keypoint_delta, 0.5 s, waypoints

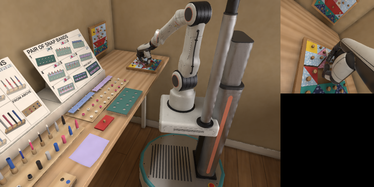R 27 613 1400, 2 98 18, -70 -12 70, 0, tips 24 51 155, 26 81 157, 9 62 98, -14 58 87, -30 57 79. Base. Camera 640, 0 54 84, 100 0 0

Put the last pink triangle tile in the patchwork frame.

R502505519491502464485504471t500502500i500499500m500500501r500500500l500500500
